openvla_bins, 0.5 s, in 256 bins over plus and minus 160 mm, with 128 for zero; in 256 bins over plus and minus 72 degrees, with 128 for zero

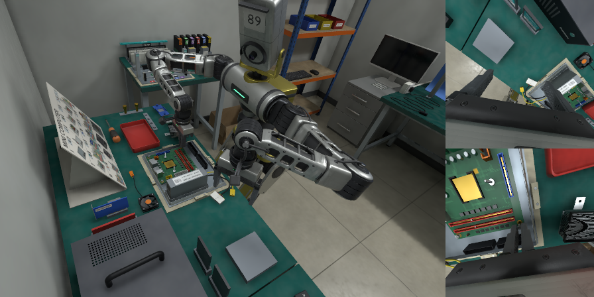R -182 -22 1120, -12 75 64, -53 -60 60, 8. L 32 124 725, -13 75 64, -87 -40 29, 106. Base. Camera 777, 13 -75 -64

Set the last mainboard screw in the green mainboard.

126 131 131 128 128 128 0 128 128 128 128 128 128 245 128 128 128
